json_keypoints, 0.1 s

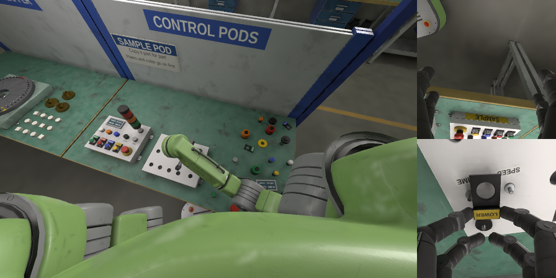R 371 16 92, 23 -19 -95, 62 79 -1, 29, tips 18 -22 146, 18 23 146, -18 10 142, -18 -10 142. L 150 576 124, 31 -9 -95, 28 96 0, 126, tips 18 74 147, 18 -74 147, -18 -74 147, -18 74 147. Base. Head -10 62. Camera 94 -9 764, 46 -8 -88, -18 -98 0
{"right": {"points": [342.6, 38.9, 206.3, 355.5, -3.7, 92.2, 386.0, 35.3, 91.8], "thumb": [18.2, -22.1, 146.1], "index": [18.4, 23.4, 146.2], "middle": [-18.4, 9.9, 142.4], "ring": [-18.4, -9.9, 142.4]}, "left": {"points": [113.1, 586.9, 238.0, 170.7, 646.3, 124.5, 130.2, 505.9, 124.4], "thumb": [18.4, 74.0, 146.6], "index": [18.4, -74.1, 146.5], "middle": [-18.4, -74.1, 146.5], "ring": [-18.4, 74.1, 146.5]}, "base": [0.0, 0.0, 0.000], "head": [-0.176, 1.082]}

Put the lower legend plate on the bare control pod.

{"right": {"points": [314.2, 89.2, 203.7, 338.1, 55.3, 89.7, 355.1, 85.7, 89.6], "thumb": [18.2, -12.6, 143.1], "index": [18.4, 9.2, 142.1], "middle": [-18.4, 9.8, 142.4], "ring": [-18.4, -9.8, 142.4]}, "left": {"points": [112.8, 587.1, 237.7, 170.6, 646.6, 124.3, 130.1, 506.2, 124.1]}, "base": [-0.1, 0.0, 0.000]}
